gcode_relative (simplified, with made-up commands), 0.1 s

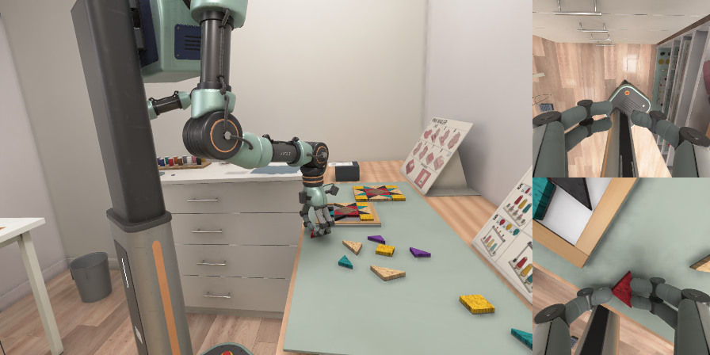R 295 -248 14, 0 0 -100, -24 -97 0, 21, tips 0 -20 130, 12 19 131, -12 19 131. L 287 316 211, 1 0 -100, 58 -81 1, 22, tips 0 20 130, 12 -19 131, -12 -19 130. Base. Camera -330 -791 390, 62 75 -24, 75 -66 -8

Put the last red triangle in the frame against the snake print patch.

T1 G91 G1 X-0.3 Y0.0 Z0.3 A0.0 B0.0 C0.0 S19.3
T1 M100 (thumb) 0.0 -3.0 -0.9
T1 M100 (index) 0.0 3.0 0.1
T1 M100 (middle) 0.0 3.1 0.2
T2 G91 G1 X0.0 Y0.0 Z0.0 A0.0 B0.0 C0.0 S21.9
